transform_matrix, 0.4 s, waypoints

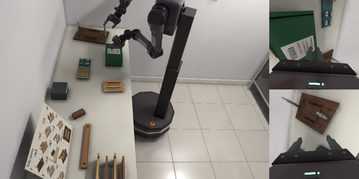R 579 -153 1006, 52 11 -85, -62 -64 -46, 88. L 464 41 927, 63 11 -77, 76 13 64, 13. Base. Camera -191 1619 2180, 17 -68 -72, -93 -34 10
right matrix: 0.592 -0.618 0.518 0.579 -0.762 -0.638 0.109 -0.153 0.263 -0.459 -0.848 1.006; gripper: 0.088
left matrix: -0.169 0.757 0.631 0.464 0.986 0.127 0.113 0.041 0.006 0.641 -0.768 0.927; gripper: 0.013
base: 0.000 0.000 0.000

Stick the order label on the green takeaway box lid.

right matrix: 0.592 -0.618 0.518 0.579 -0.762 -0.639 0.109 -0.152 0.263 -0.459 -0.849 1.006
left matrix: -0.168 0.757 0.632 0.482 0.986 0.127 0.110 0.048 0.003 0.641 -0.767 0.901
